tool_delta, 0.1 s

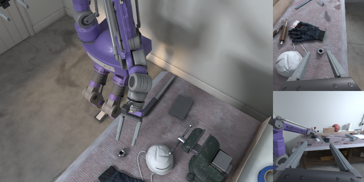R -493 591 849, 74 11 -66, -67 14 -73, 80. L -47 878 416, -24 76 -60, -92 2 39, 56. Camera 956, 0 80 60, 100 1 0

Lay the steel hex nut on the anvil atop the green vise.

R500500500 L502506504498500500500
